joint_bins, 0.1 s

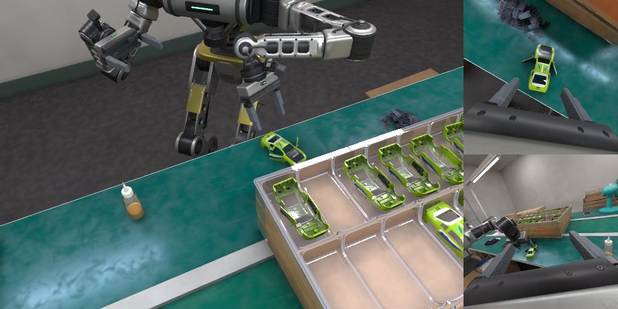R joints 33 23 -12 124 -93 63 -18, 416 -31 272, 28 96 -2, 96 -28 -5, 110. L joints 93 65 -89 134 73 -109 -51, 357 303 97, 19 39 -90, 90 -44 0, 84. Torso joints 264. Camera 1073 517 754, -62 -29 -73, -37 93 -6

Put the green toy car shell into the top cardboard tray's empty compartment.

128 128 128 128 128 128 128 255 126 128 127 128 125 130 129 195 128
